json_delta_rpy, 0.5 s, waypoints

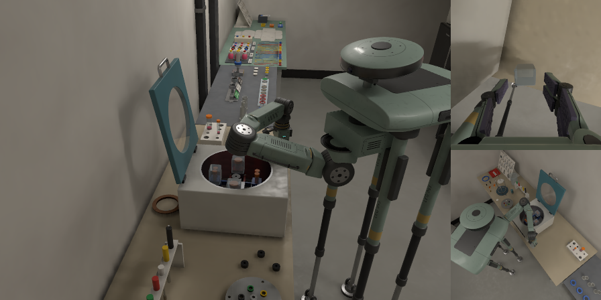R 249 -366 120, 0 0 -100, -19 -98 0, 67. Base. Camera 1007 921 1036, -31 -80 -52, -93 36 0

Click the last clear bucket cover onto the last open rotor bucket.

{"arm": {"position": {"x": -5.7, "y": 2.2, "z": -65.9}, "rotation": {"roll": -0.1, "pitch": 0.1, "yaw": 1.0}}}
